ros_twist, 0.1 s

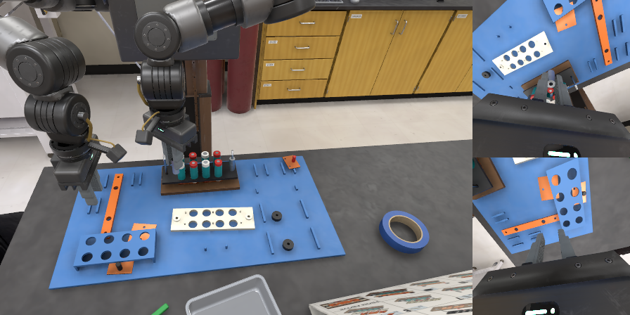R 553 -203 150, 0 0 -100, 100 -10 0, 28. L 494 -31 170, 1 0 -100, -69 -72 0, 14. Base. Camera 1005 12 662, -71 14 -69, 15 99 5

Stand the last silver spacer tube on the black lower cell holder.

right_twist: {linear: {x: 0.000, y: 0.000, z: 0.000}, angular: {x: 0.00, y: 0.00, z: 0.00}}
right_gripper: {position: 0.028}
left_twist: {linear: {x: -0.178, y: -0.067, z: 0.064}, angular: {x: 0.01, y: 0.00, z: -0.61}}
left_gripper: {position: 0.000}
cmd_vel: {linear: {x: 0.000, y: 0.000}, angular: {z: 0.00}}
